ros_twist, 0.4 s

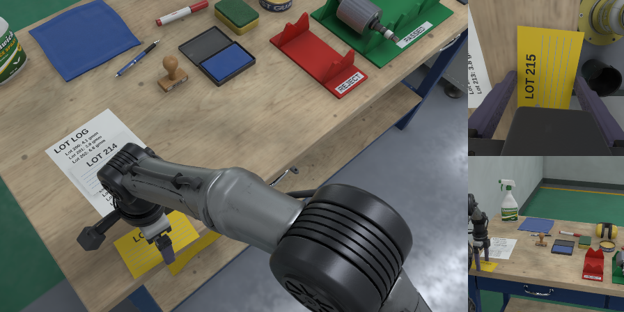R 437 99 13, 0 0 -100, -100 9 0, 76. Camera 189 163 696, 36 -34 -87, -65 -76 3

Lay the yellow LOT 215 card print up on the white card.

twist: {linear: {x: 0.119, y: -0.012, z: 0.087}, angular: {x: 0.00, y: 0.00, z: 0.12}}
gripper: {position: 0.071}
